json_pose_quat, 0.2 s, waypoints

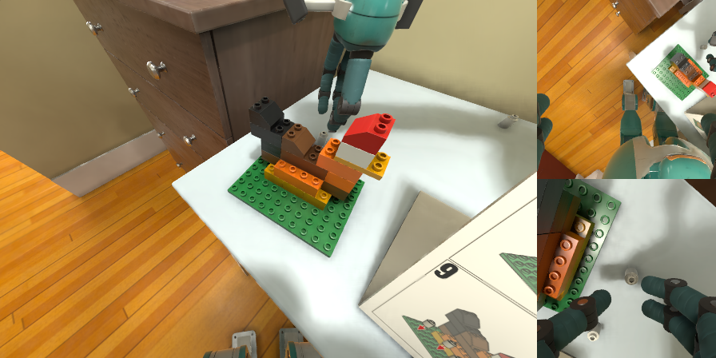R 411 -117 66, -1 0 -100, 99 -16 -1, 26, tips 0 -22 145, 12 21 146, -12 21 146. L 349 132 388, 0 0 -100, 0 -100 0, 126, tips 0 75 145, 12 -74 147, -12 -74 147. Base. Head -4 54. Camera 180 -5 225, 59 -4 -81, -7 -100 0
{"right": {"position": [0.411, -0.117, 0.066], "rotation": [0.005, -0.761, -0.649, 0.003], "gripper": 0.026, "thumb": [0.000, -0.022, 0.145], "index": [0.012, 0.021, 0.146], "middle": [-0.012, 0.021, 0.146]}, "left": {"position": [0.349, 0.132, 0.388], "rotation": [0.001, -1.000, 0.000, 0.000], "gripper": 0.126, "thumb": [0.000, 0.075, 0.145], "index": [0.012, -0.074, 0.147], "middle": [-0.012, -0.074, 0.147]}, "base": [0.000, 0.000, 0.000], "head": [-0.065, 0.944]}

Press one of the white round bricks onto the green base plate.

{"right": {"position": [0.411, -0.117, 0.055], "rotation": [0.002, -0.758, -0.652, 0.000], "index": [0.012, 0.022, 0.146]}, "left": {"position": [0.348, 0.132, 0.389], "rotation": [0.000, -1.000, 0.000, 0.000]}, "base": [0.000, -0.001, 0.000], "head": [-0.067, 0.943]}
